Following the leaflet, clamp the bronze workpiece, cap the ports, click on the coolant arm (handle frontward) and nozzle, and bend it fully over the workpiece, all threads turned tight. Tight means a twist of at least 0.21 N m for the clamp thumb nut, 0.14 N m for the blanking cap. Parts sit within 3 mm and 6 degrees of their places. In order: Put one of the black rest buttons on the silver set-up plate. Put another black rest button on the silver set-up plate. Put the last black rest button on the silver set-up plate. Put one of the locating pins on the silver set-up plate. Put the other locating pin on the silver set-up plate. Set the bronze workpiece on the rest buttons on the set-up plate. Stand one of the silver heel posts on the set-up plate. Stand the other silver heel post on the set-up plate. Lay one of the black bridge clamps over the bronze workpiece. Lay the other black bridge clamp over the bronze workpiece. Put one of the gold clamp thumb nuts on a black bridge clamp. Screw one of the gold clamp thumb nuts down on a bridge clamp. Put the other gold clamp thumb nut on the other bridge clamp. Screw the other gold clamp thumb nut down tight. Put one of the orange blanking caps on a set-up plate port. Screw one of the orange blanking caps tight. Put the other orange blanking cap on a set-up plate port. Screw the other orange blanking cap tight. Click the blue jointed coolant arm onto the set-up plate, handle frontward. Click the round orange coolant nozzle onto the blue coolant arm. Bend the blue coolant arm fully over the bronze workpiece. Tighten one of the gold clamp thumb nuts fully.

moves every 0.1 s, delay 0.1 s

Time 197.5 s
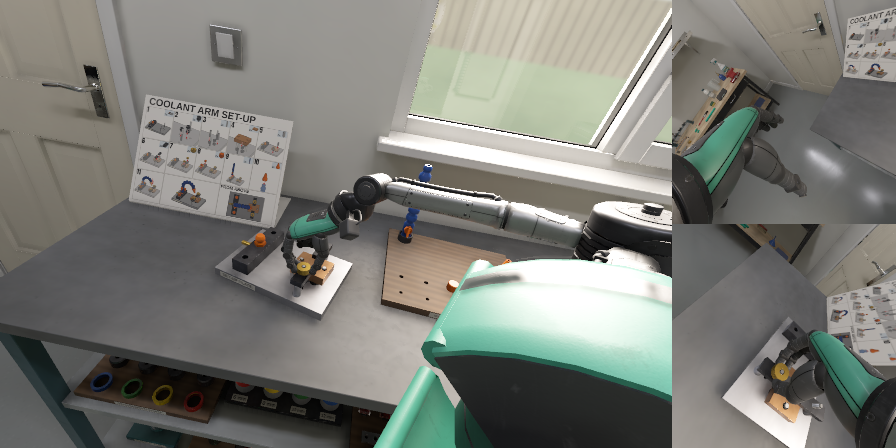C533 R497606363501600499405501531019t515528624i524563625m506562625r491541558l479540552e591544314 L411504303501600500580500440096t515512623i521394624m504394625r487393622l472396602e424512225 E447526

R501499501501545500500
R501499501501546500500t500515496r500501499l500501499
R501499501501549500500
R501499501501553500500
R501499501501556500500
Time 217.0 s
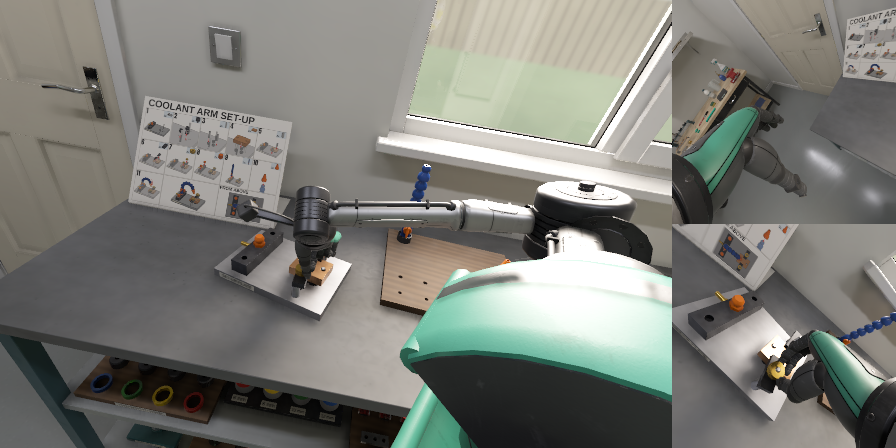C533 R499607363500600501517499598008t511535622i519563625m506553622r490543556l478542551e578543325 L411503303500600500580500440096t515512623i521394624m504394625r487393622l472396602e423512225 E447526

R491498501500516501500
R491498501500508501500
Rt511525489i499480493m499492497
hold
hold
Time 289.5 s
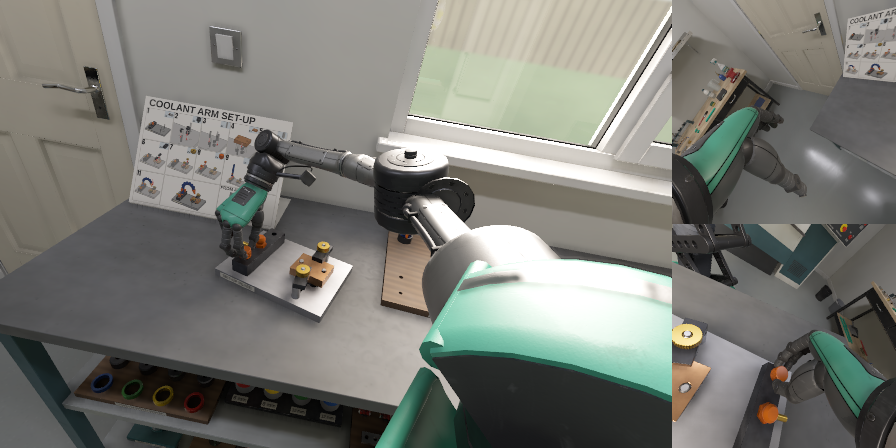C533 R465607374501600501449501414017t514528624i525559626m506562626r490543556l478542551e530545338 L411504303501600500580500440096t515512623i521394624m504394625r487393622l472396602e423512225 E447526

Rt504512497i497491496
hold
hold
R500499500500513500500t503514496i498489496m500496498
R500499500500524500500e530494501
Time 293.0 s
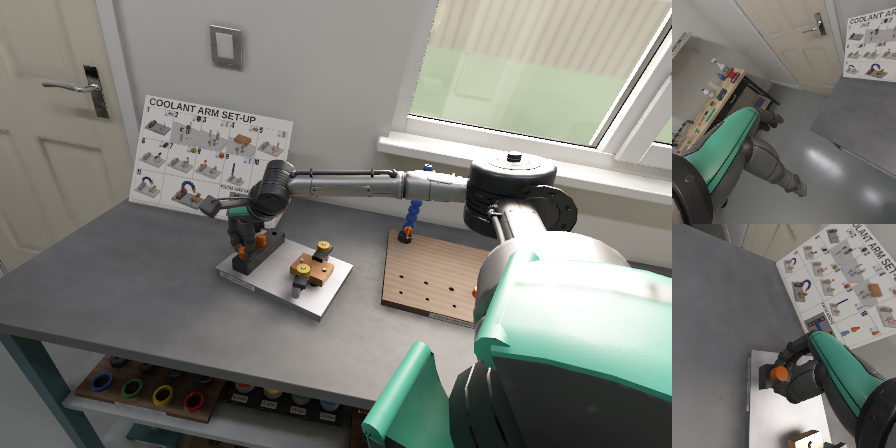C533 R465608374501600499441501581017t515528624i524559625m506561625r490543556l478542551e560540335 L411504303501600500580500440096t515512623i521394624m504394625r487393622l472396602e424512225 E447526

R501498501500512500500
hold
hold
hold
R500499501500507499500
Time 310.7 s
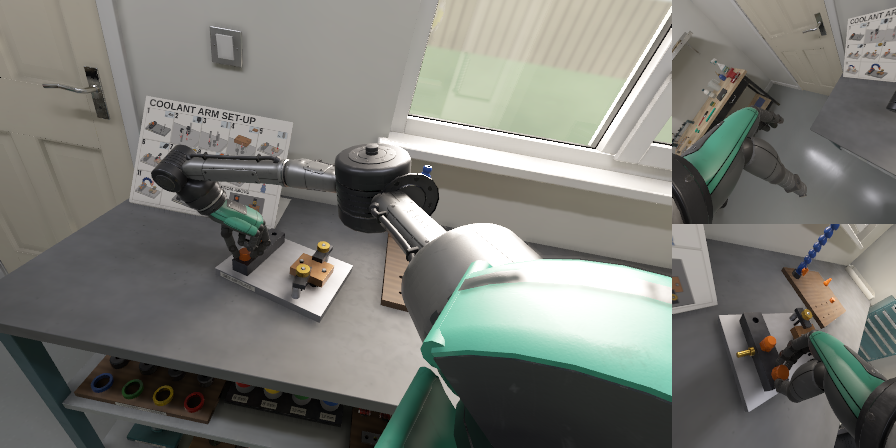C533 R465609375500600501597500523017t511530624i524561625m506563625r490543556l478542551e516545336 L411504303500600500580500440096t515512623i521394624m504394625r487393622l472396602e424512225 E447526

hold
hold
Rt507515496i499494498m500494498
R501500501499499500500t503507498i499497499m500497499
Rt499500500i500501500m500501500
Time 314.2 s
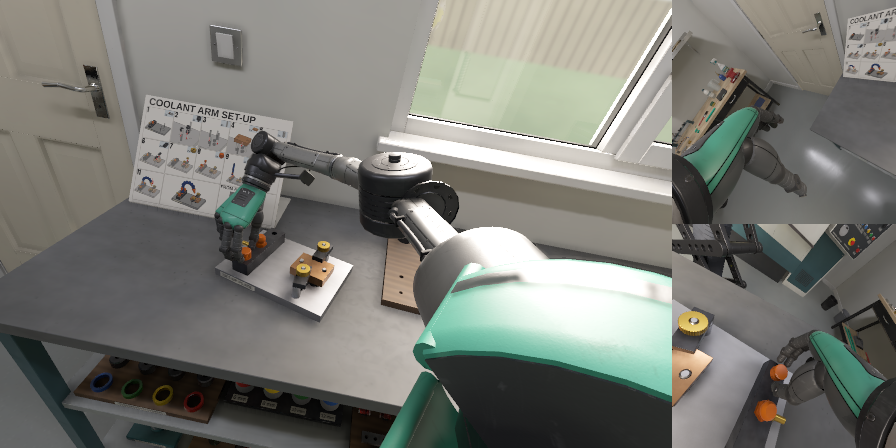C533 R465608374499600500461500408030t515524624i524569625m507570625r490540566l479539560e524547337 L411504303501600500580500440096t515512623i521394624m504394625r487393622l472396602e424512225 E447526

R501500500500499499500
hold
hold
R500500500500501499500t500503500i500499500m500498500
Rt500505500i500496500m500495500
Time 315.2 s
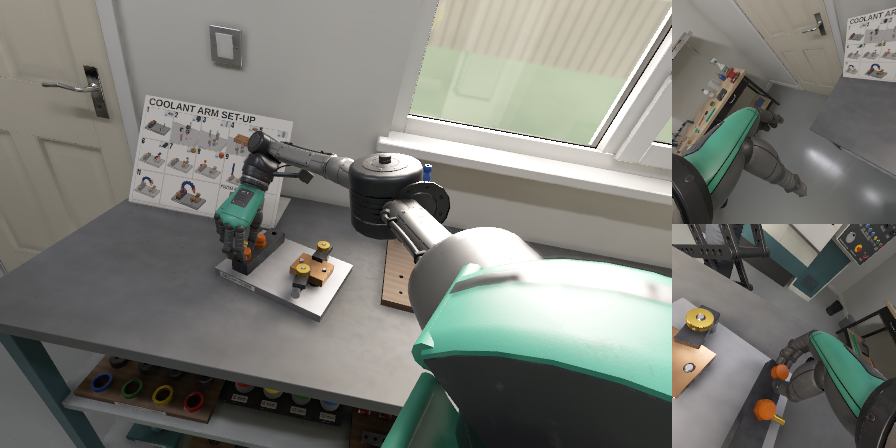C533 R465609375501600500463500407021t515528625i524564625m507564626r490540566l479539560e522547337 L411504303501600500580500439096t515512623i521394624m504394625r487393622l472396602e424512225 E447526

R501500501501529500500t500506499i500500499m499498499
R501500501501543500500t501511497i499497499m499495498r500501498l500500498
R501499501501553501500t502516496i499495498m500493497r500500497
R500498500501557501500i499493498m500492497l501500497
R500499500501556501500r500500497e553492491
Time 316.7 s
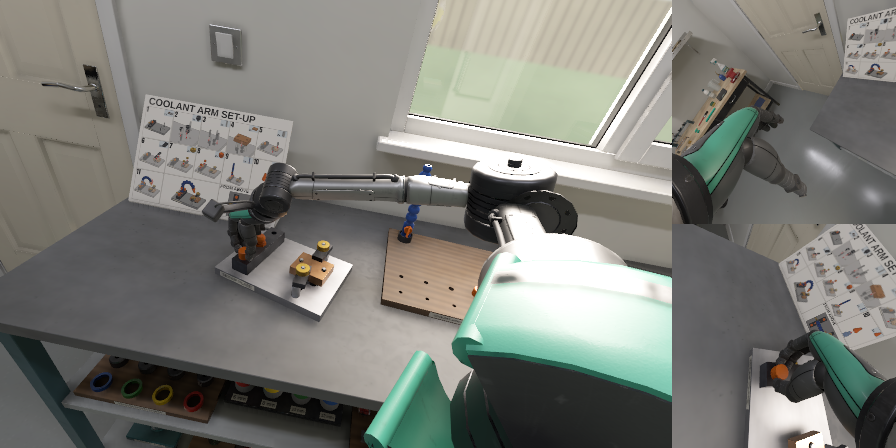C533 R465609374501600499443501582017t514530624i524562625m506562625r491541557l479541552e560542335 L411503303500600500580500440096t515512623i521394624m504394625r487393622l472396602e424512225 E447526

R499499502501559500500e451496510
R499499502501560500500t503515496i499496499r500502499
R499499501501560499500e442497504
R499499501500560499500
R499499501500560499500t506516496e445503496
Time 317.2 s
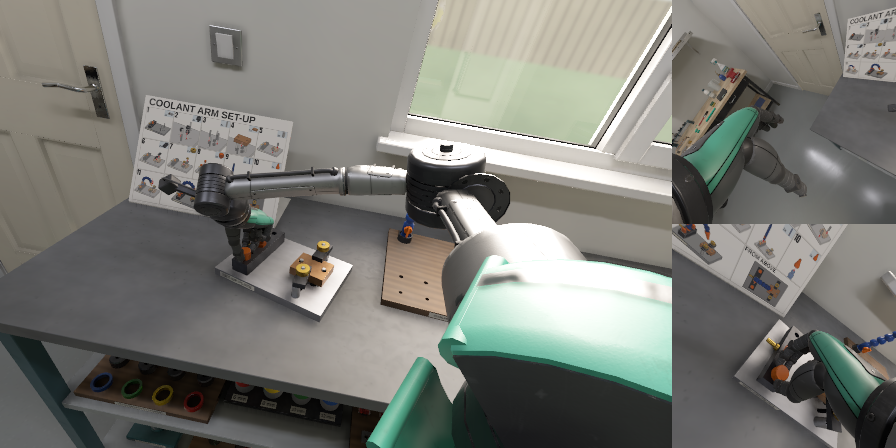C533 R465609375499600500539500592018t512529624i523561625m506562625r490543556l478542551e538541339 L411503303500600500580500440096t515512623i521394624m504394625r487393622l472396602e424512225 E447526

R500499501500560499500
R500499500500554499500
R500500500499545499500
R500499500499530499500t507514496m500493497
R500499500499515500500
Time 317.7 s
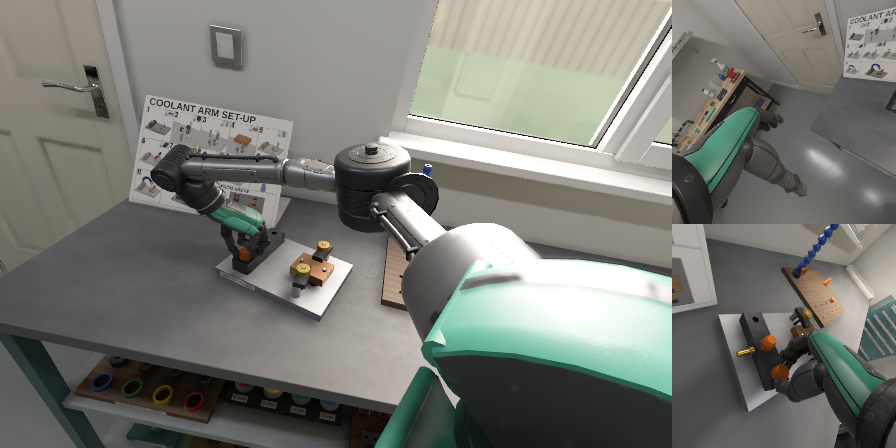C533 R465609375500600501597499523017t512530624i523562625m506563625r490543556l478542551e516545336 L411503303500600500580500440096t515512623i521394624m504394625r487393622l472396602e424512225 E447526

hold
hold
R500499500499499500500t504509498i500495499m500494498
Rt501503500i500499500m500498500
R500499500500498500500t500499500i500501500m500501500
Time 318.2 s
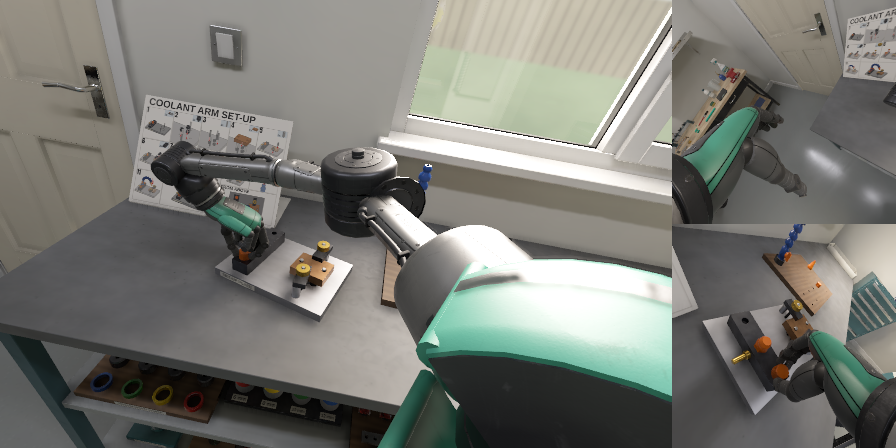C533 R465609375500600501599500510018t514530624i524563625m506563625r490543556l478542551e513546335 L411503303501600500580500440096t515512623i521394624m504394625r487393622l472396602e424512225 E447526

R499500500500496500500t500499500i499501500m500502500
R499500500499486499500t500498500i500502500m500502500e508493501
R499500500499473499500t500498500i500503500m500502500
R500499499499459500500t500495500i500505500m500504500r500499502l500499501
R500499499499450500500t501496500i500503500m500504499r500498504
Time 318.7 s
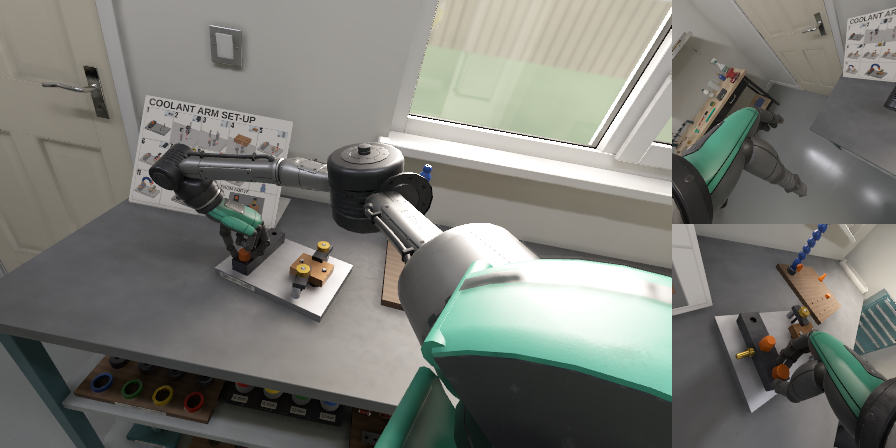C533 R465609375501600501596499529023t513528625i524566626m506566626r490543556l478542551e516544336 L411504303501600500580500439096t515512623i521394624m504394625r487393622l472396602e424512225 E447526

R500499499499445500500i500502500r500497505l501498505e544490507
R500499500500444500500m500501500r500499506l500499504
R501499499500444500500t501500500r500499504l500499503
R501499499500445500500m500499500r500500504l500500502e550499498
R501500499499445500500r500500502
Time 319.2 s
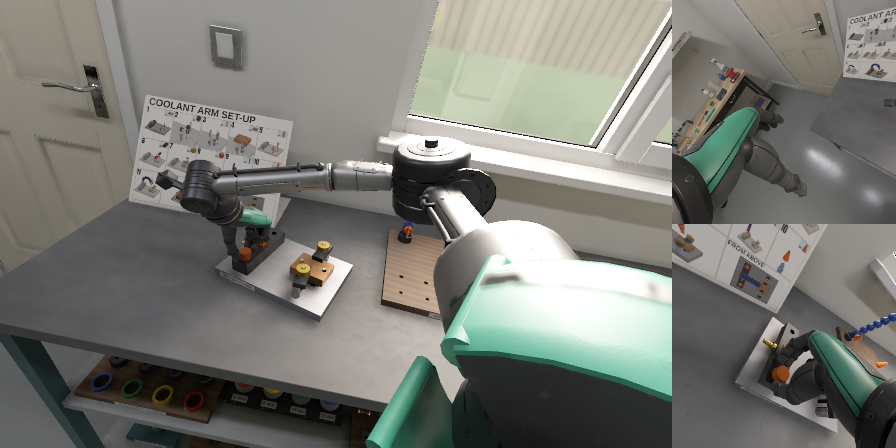C533 R465609375501600500533500594030t514524625i523569626m506570626r490540563l478540556e538540338 L411504303501600500580500439096t515512623i521394624m504394625r487393622l472396602e424512225 E447526

R501500500499444500500r500500502l501500502
R501500500499444500500r500500502
R502499501499445501500l500500502
R502500501499450501500
R502500501499455501500e512499496
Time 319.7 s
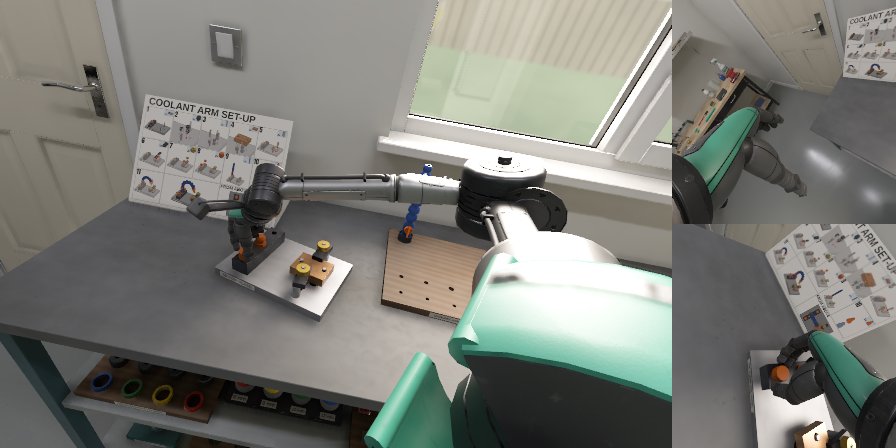C533 R465609374502600500440501580030t515524625i524569626m506569625r490540566l479539558e560542335 L411503303501600500580500439096t515512623i521394624m504394625r487393622l472396602e424512225 E447526

R501500501499459501500
R500499502499460501500
R501500501499460500500
R500500501499458500500
R500499500499455500500
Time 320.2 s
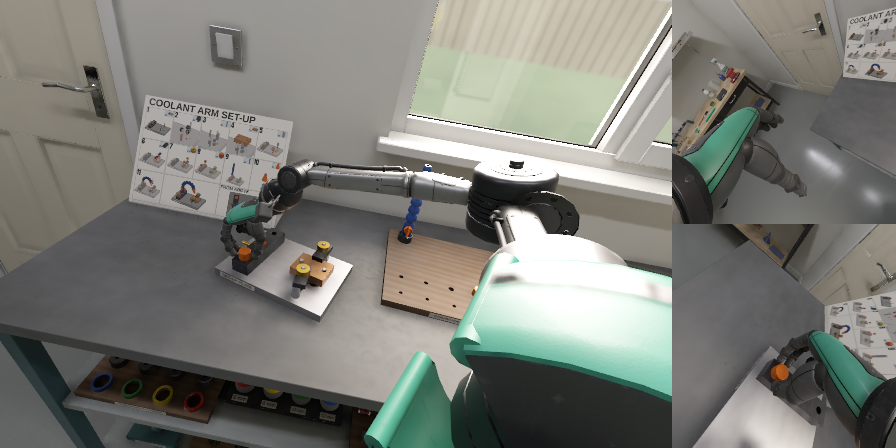C533 R465609374502600501402502518030t515524625i524569626m506569625r490540566l478540559e561542334 L411504303501600500580500440096t515512623i521394624m504394625r487393622l472396602e424512225 E447526

R499499500498451501500
R499499500498448501500e453504509
R499500500499445500500
R500500500500444500500
R500500499499446499500
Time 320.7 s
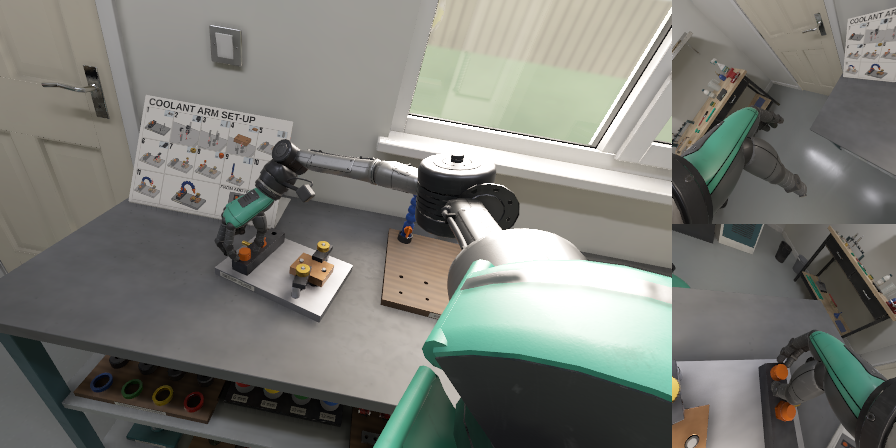C533 R465609375500600500422501438030t515524625i524569626m506569625r490540566l478540559e542544338 L411504303500600500580500440096t515512623i521394624m504394625r487393622l472396602e424512225 E447526

R500500498499455499500
R500500498499467499500
R501500499500482498500
R501499500501492498500
hold
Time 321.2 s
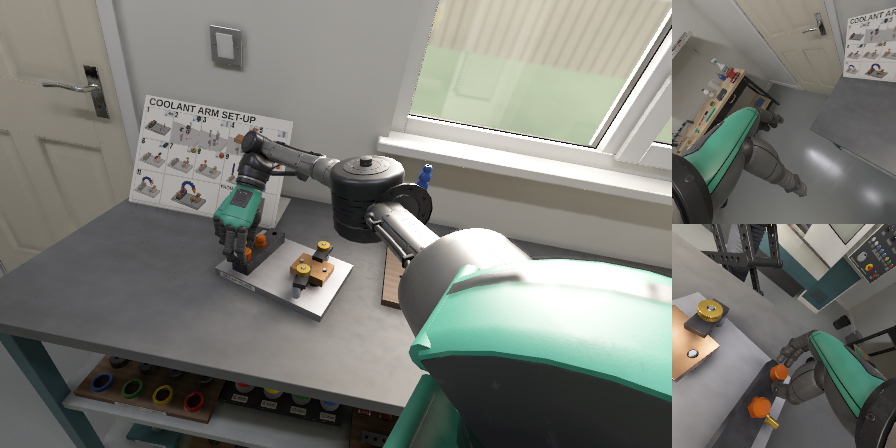C533 R465609374500600499479499402030t515524625i524569626m506569625r490540566l478540559e515549335 L411504303501600500580500440096t515512623i521394624m504394625r487393622l472396602e424512225 E447526

hold
R501500500
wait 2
Rt500502500i500498500m500499500
R500500500500501500500t500506500i500494500m500495500
R500500500499502500500
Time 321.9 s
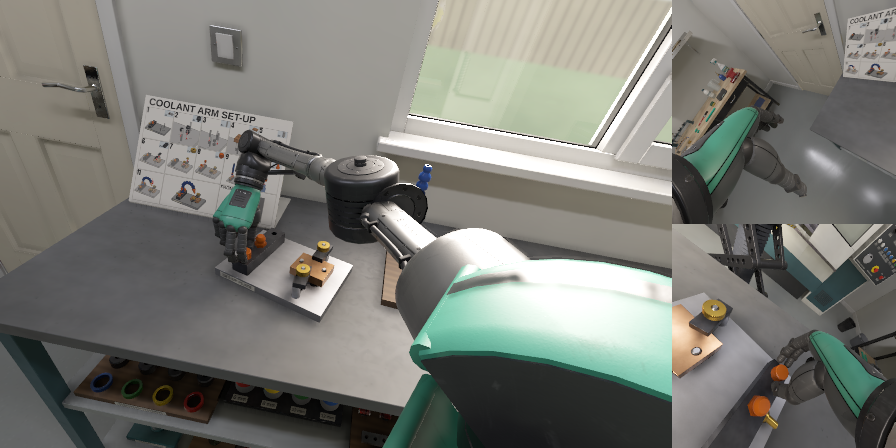C533 R465609375501600500481500402029t515525625i524569626m506569625r490540566l478540559e514548335 L411504303501600500580500440096t515512623i521394624m504394625r487393622l472396602e424512225 E447526

Rt500506500i500494500m500495500
R500499499500502500500t500500499i500494500m500495500
R500499499500504500500i500498500m500495500
R500499500500514500500t500503499i500498499m500500499e522493506
R501500501501526500500t502515497i499494498m500496498r500500498l501500499
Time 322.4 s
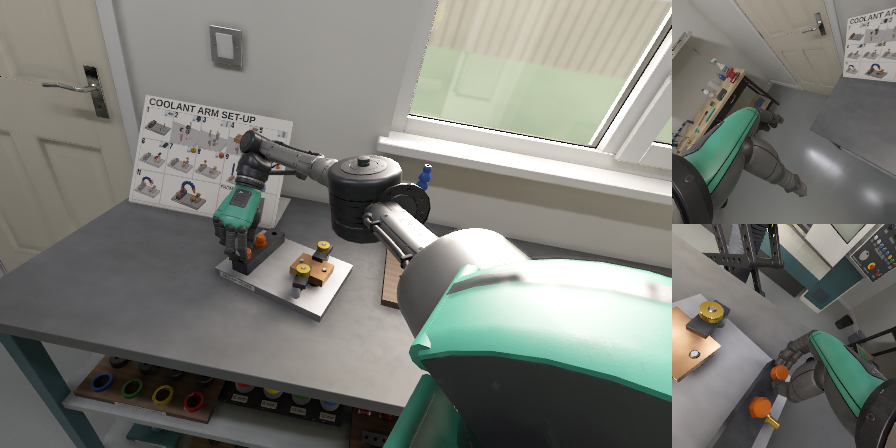C533 R465609374501600500477500403020t514527624i524562626m506563626r490540566l478540559e516548335 L411504303501600500580500440096t515512623i521394624m504394625r487393622l472396602e424512225 E447526

R501500501501540500500t503527492i498488496m500492496r500500497l501500498
R501499500501550501500t505533487i497483494m499486494
R500498500501555501500r500500497l501500497e568491499
R500498500501555501500i497482493m499485493r500500497
R499498500501553501500t505530488l500500498
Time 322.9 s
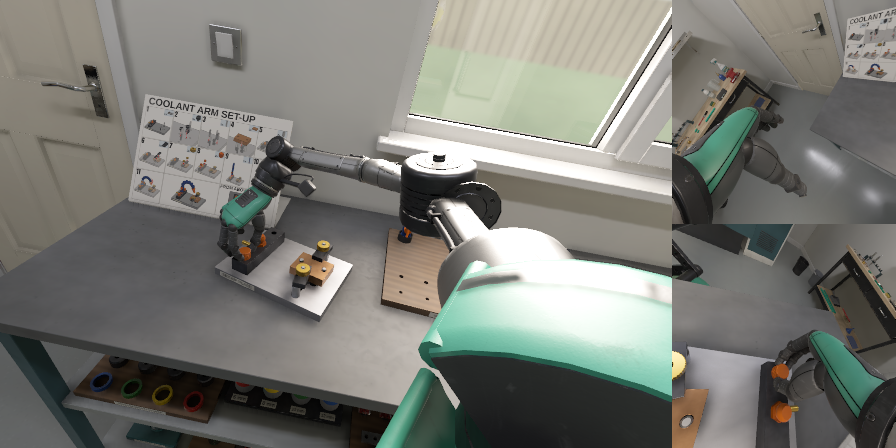C533 R465609374502600500420502440016t514531624i524562626m505562625r490540563l479540557e542544338 L411503303501600500580500439096t515512623i521394624m504394625r487393622l472396602e424512225 E447526

R500499500501550501500r500500497l500500498
R500499500501547501500
R500498500501544501500m501487494r500500497l500501498
R499498500501542501500
R499499500500541501500t506530487r500501498l500501498
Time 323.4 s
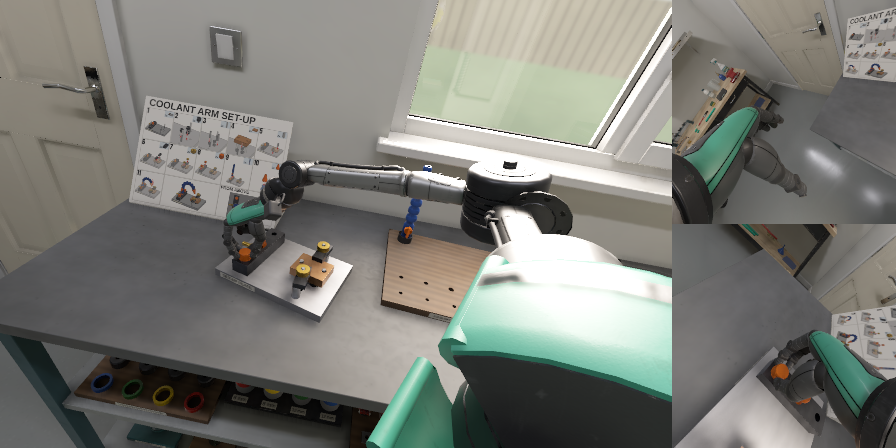C533 R465610374502600500402502520015t514531624i525561626m505562625r490540559l479540554e561543334 L411504303501600500580500440096t515512623i521394624m504394625r487393622l472396602e423512225 E447526

R499498500500541501500
R498498500501543500500e490495504
R498498500501548500500r499501499l500501499
R498498500501550500500
R498498501501545500500
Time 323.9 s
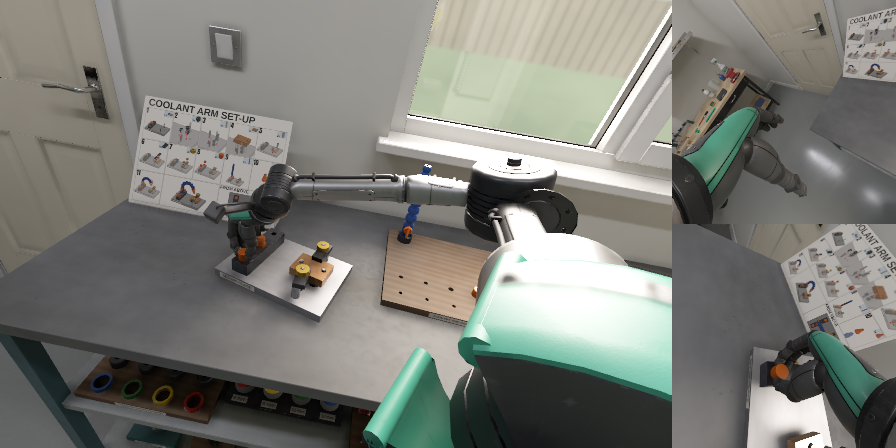C533 R465610374501600499442501581016t514531624i525561625m507562625r490541557l479541552e560541335 L411504303500600500580500440096t515512623i521394624m504394625r487393622l472396602e423512225 E447526

R498498501501533499500t508531487r500501499
R499498501500518499500
Rt513531487i496486494m498485493r500502499
hold
Rt515532487
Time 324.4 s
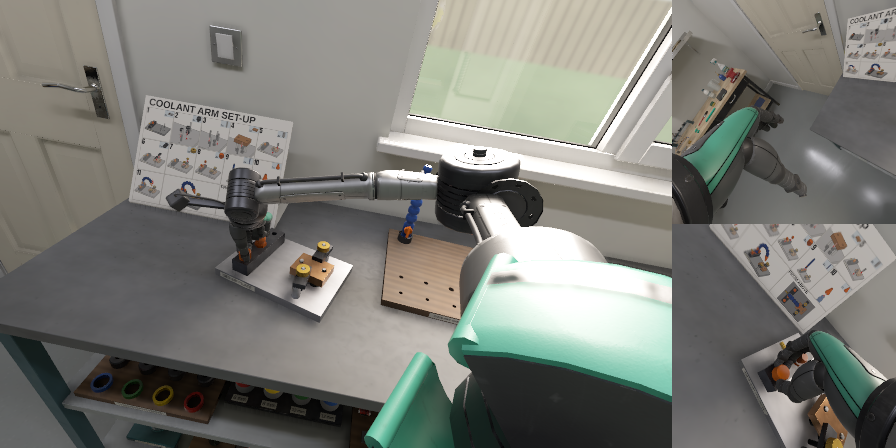C533 R465610374500600499486501599015t509531624i525559625m507563625r490542556l478542551e551541337 L411504303501600500580500440096t515512623i521394624m504394625r487393622l472396602e424512225 E447526

R500497501500501500500
R500497501500507500500t516532487e493495501
R500498501500515500500
R499498501500521499500
R499498501500522499500t517532486i496485493
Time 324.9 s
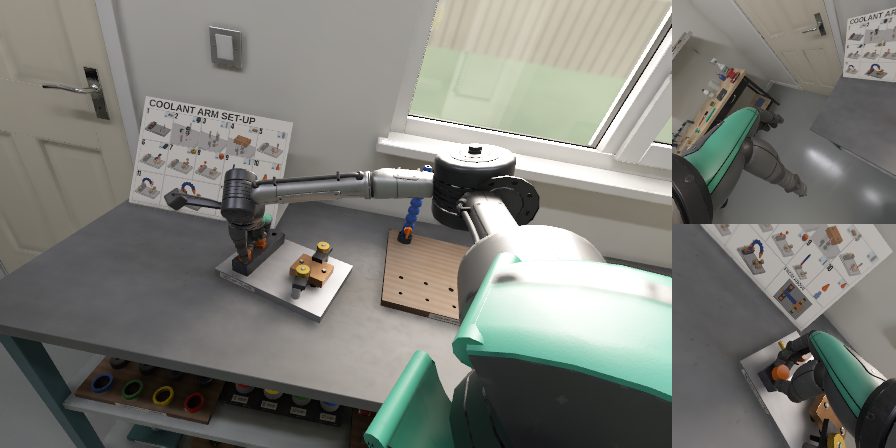C533 R465610374500600499494501600015t509531624i525559625m505562625r490543556l478542551e548540337 L411504303500600500580500439096t515512623i521394624m504394625r487393622l472396602e423512225 E447526

R499498501500516499500
hold
R500497501500503500500t519532486
hold
hold
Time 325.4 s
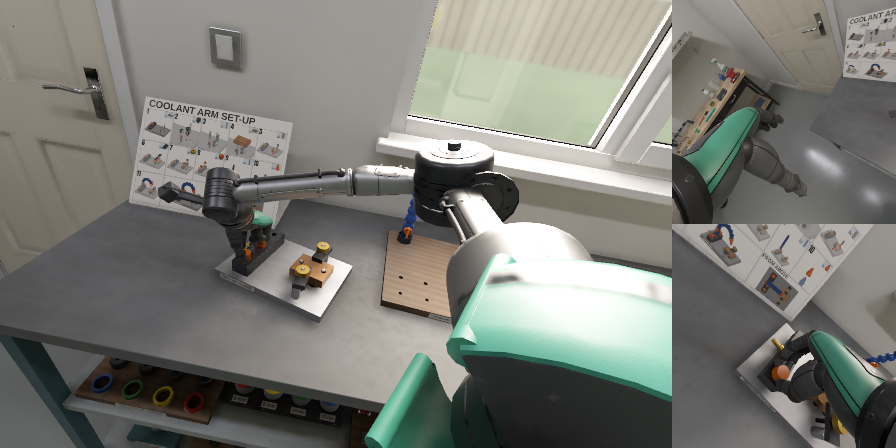C533 R465610374500600500515500599014t509531624i525559625m505562625r490543556l478542551e543540338 L410504303500600500580500440096t515512623i521394624m504394625r487393622l472396602e423512225 E447526

R499498501500509499500t520532485i495484493
R499498501500518499500
R499498501500522500500
R499498500500522500500e479498501
R500498500500515500500
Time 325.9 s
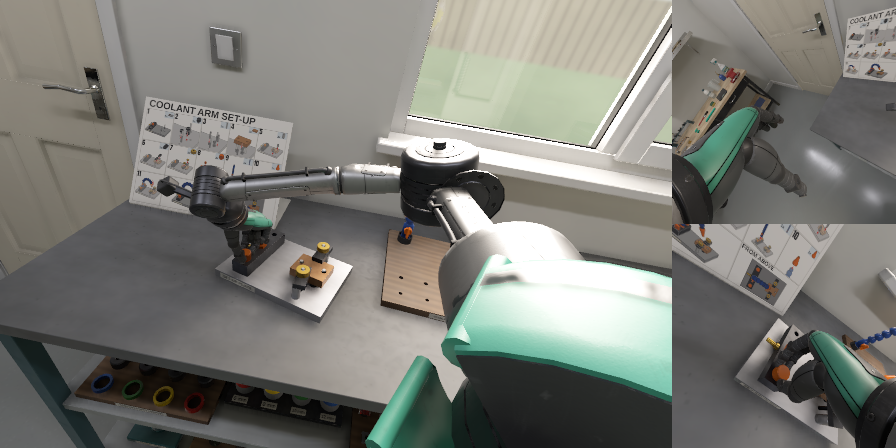C533 R465610375500600500535500594014t507531623i524559625m505563625r490543556l478542551e538540338 L410504303501600500580500440096t515512623i521394624m504394625r487393622l472396602e423512225 E447526

hold
R500497500499503499500t524532486i497485494m500483492
hold
hold
hold
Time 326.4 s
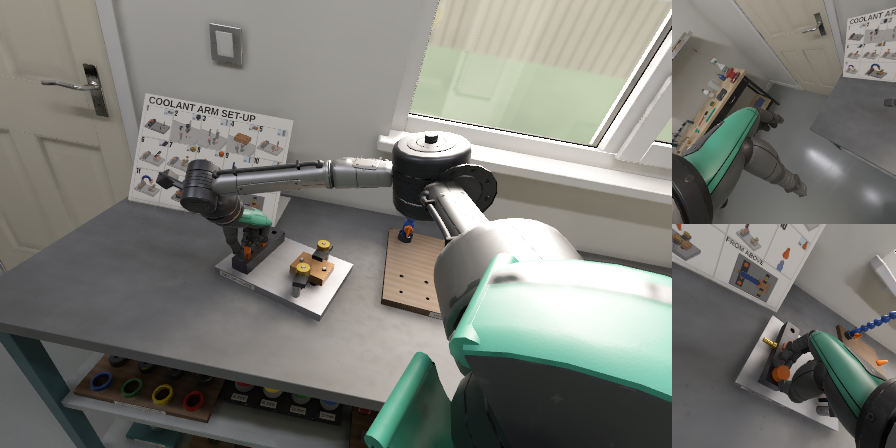C533 R465609374501600500543500590013t506532623i525558625m507563625r490543556l478542551e535539338 L411503303501600500580500439096t515512623i521394624m504394625r487393622l472396602e424511225 E447526

R500498500500501500500t513517495i497492497m499491496
R500499500500500500500t499500500i499500500m499500500
Rt500499500i500501500m500501500
R501500499500500500500t501499500i500502500m500501500
R501500499500499500500t502499500i500502500m500502500
R501499499t502498500i500503500m500502500
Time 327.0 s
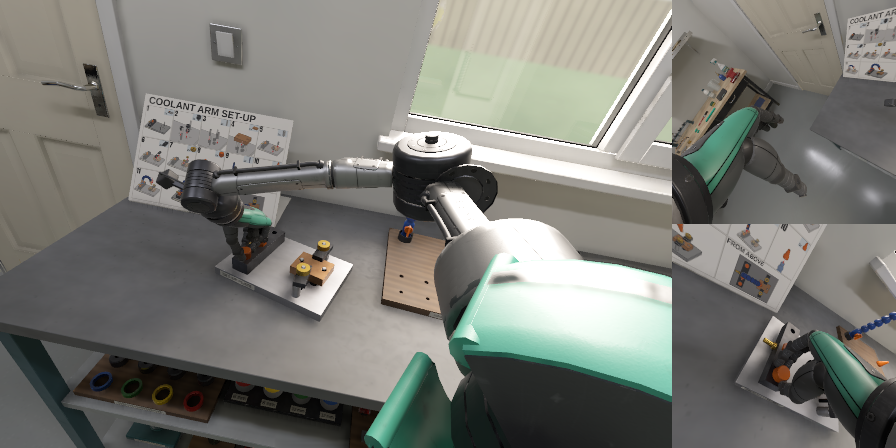C533 R465609374500600500542500591018t504529623i525560625m507565625r490543556l478542551e535539338 L411503303501600500580500439096t515512623i521394624m504394625r487393622l472396602e424512225 E447526

R500492500t506491500i500510500m500509500r500498503l500498502
R500484500t508486501i501518500m500513500r500499503l501498503
R502474500t507489501i499515500m500510500r500498507l501498506
R507469499t505495501i499508500m500504500r500500504
R522473499500504500500i499501500
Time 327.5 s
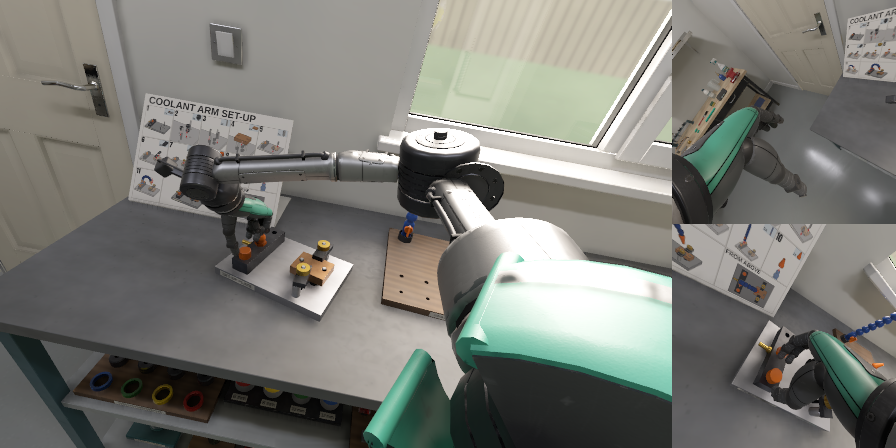C533 R465602375500600500542500591045t512517624i525577625m506577625r490541561l479539555e537538338 L411503303501600500580500439096t515512623i521394624m504394625r487393622l472396602e424512225 E447526

R537482499500508500500t502501500m500499500r500500502l500500502
R549492500500510500500l500500502e538500495
R553497500500511499500r500500502
R556501499499512499500r500500502
R557503499499512499500l500500501
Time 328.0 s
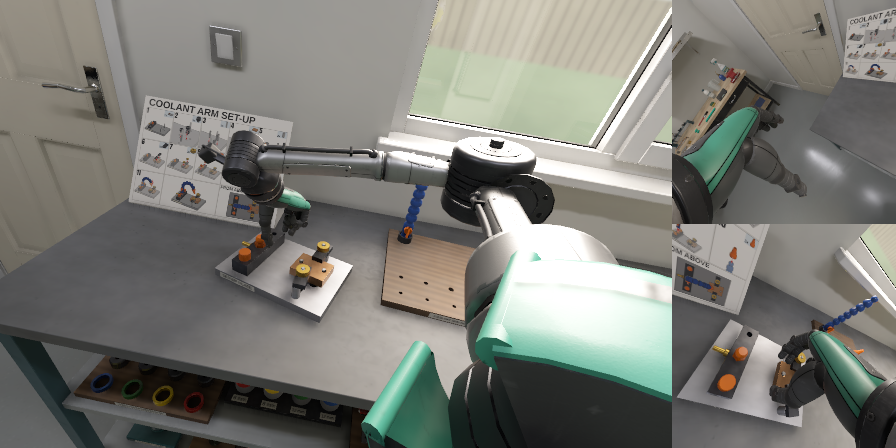C533 R486596374500600500555499584044t515517624i524577625m506576625r490541564l479539559e553537336 L411504303500600500580500439096t515512623i521394624m504394625r487393622l472396602e423512225 E447526

R557503499500512500500r500499501
R556503499500512500500r500499501
R557503499500512499500
R557502500500512499500
R557502499500512499500
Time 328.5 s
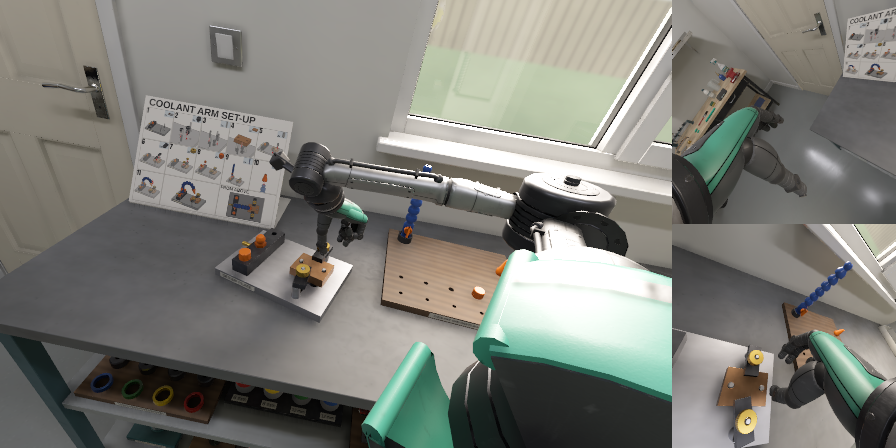C533 R514598374500600500571500571044t515517624i524577625m506576625r490540566l478539560e574543328 L411504303501600500580500439096t515512623i521394624m504394625r487393622l472396602e423512225 E447526

R556503499500512500500e533515471
R556503499500512499500
R556503499500512499500
R557502499500512499500
R557503499500512500500
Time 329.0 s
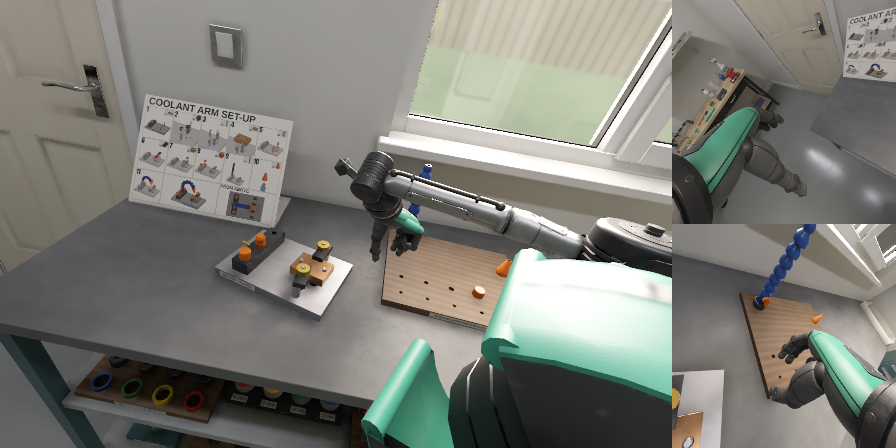C533 R543599374501600500584500554044t515517624i524577625m506576625r490540566l478539560e591549314 L411503303501600500580500439096t515512623i521394624m504394625r487393622l472396602e424512225 E447526

R557503499500511500500
R556503499500511499500
R556502499500512499500
R556502499500512500500
R555503498500512500500
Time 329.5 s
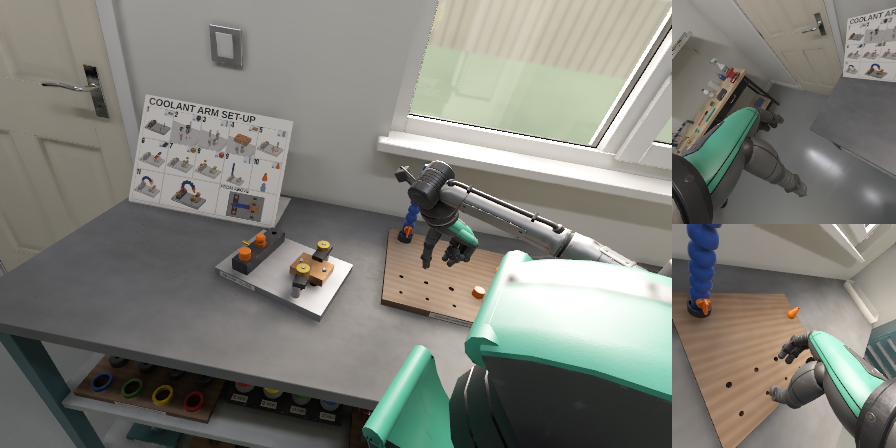C533 R572600373500600499593500536044t515517624i524577625m506576625r490540566l478539560e601551299 L411503303501600500580500439096t515512623i521394624m504394625r487393622l472396602e424512225 E447526

R553504498500511499500
R550506499500510499500
R544508499501509500500
R531511499501507500500
R517513499500504499500
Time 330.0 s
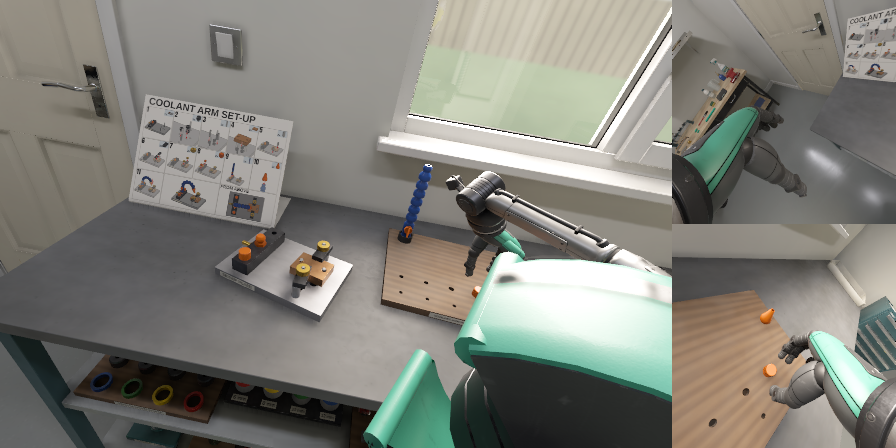C533 R596604373500600500598500519044t515517624i524577625m506576625r490540566l478539560e605551290 L411503303501600500580500439096t515512623i521394624m504394625r487393622l472396602e424512225 E447526

R506509500
R502504500
hold
hold
hold
hold
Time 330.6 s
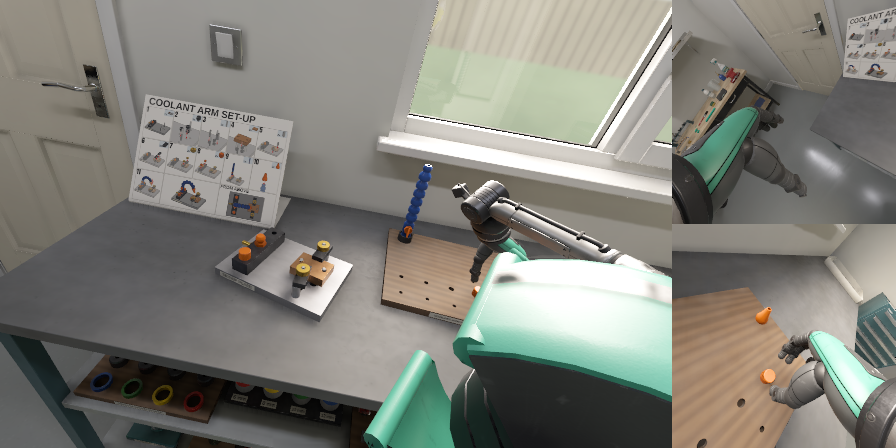C533 R599607373501600499599499517044t515517624i524577625m506576625r490540566l478539560e605551289 L411503303501600500580500440096t515512623i521394624m504394625r487393622l472396602e424512225 E447526

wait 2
R501505501t500502500i500498500m500497500
R501511501501500501500t500505500i500496500m500495500
R501515501i500496500m500495500e499505501
R501516500t500504500i500496500m500495500e499505501
R501516500t500504500i500496500m500495500e499505501
R500513500i500496500m500495500
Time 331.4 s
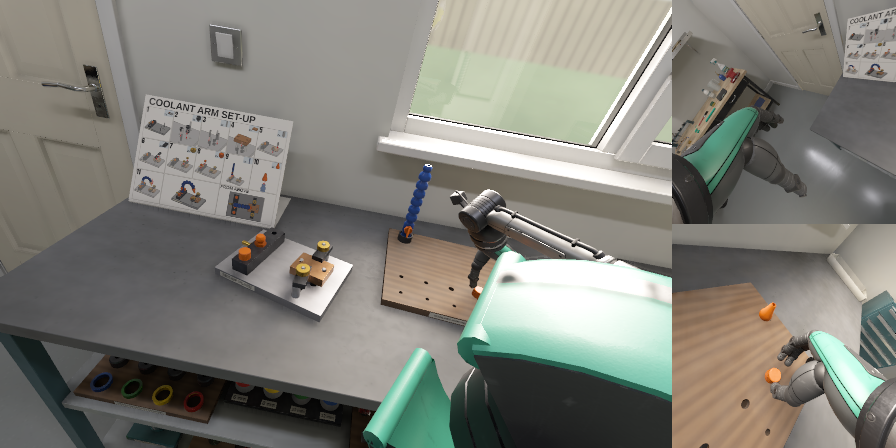C533 R600612373500600500599500517035t515522624i524573625m506571625r490540566l478539560e605552290 L411503303501600500580500439096t515512623i521394624m504394625r487393622l472396602e424512225 E447526

R500509500t500504500i500496500m500495500
R500506500t500504500i500496500m500495500
Rt500504500i500496500m500495500
Rt500504500i500496500m500495500
Rt500499500i500496500m500499500
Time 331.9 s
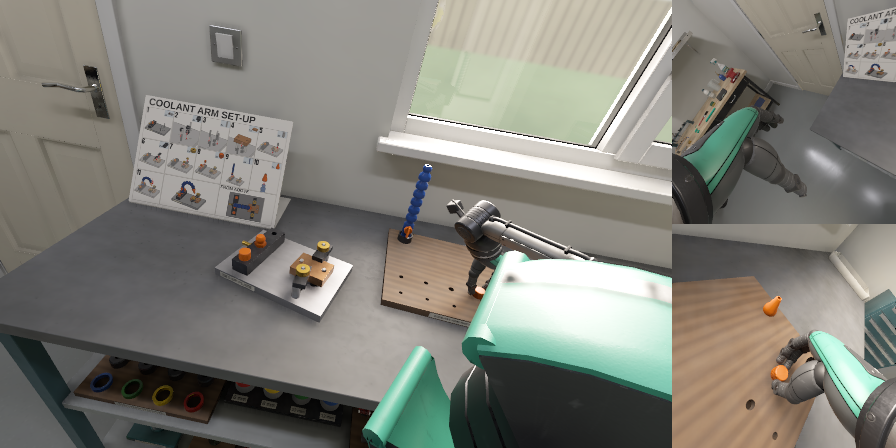C533 R600617373500600500599500517023t515527624i524566625m506564625r490540566l478539560e604553290 L411504303501600500580500440096t515512623i521394624m504394625r487393622l472396602e424512225 E447526

Rt500499500i500496501
Ri500496500
Ri500495500
Ri500494500
Rt500503500i499499500m500499500
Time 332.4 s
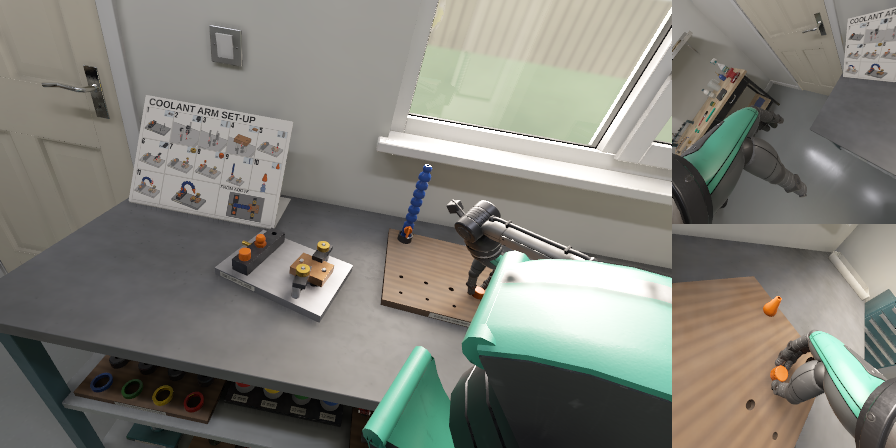C533 R600617373500600500599500517021t515526625i524561626m506563626r490540566l478539560e604553290 L411504303501600500580500440096t515512623i521394624m504394625r487393622l472396602e424512225 E447526

Rt501508499i499498499m500497499r500500499l501500499
Rr500500497l501500497
hold
R500495500t501507498i499496498m500496498r500500497
R500487500t501508498i499495498r500500497l500500498
